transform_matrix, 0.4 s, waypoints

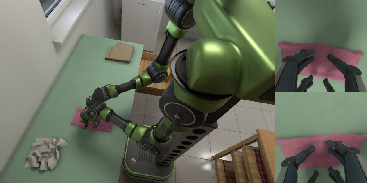R 476 -18 185, 0 0 -100, -100 0 0, 32, tips 0 -25 146, 12 24 147, -12 24 147. L 477 75 186, -1 0 -100, 100 0 -1, 32, tips 0 25 145, 12 -24 147, -12 -24 147. Base. Camera 214 471 1190, 0 -58 -82, -99 -14 9
right matrix: -0.002 -1.000 -0.004 0.476 -1.000 0.002 0.004 -0.018 -0.004 0.004 -1.000 0.185; gripper: 0.032; thumb: 0.000 -0.025 0.146; index: 0.012 0.024 0.147; middle: -0.012 0.024 0.147
left matrix: 0.001 1.000 -0.007 0.477 1.000 -0.001 0.003 0.075 0.003 -0.007 -1.000 0.186; gripper: 0.032; thumb: 0.000 0.025 0.145; index: 0.012 -0.024 0.147; middle: -0.012 -0.024 0.147
base: 0.000 0.000 0.000

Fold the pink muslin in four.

right matrix: -0.008 -1.000 -0.004 0.477 -1.000 0.008 0.003 -0.019 -0.003 0.004 -1.000 0.158; thumb: 0.000 -0.024 0.145; index: 0.012 0.023 0.146; middle: -0.012 0.023 0.147
left matrix: 0.005 1.000 -0.007 0.477 1.000 -0.005 0.002 0.072 0.002 -0.007 -1.000 0.158
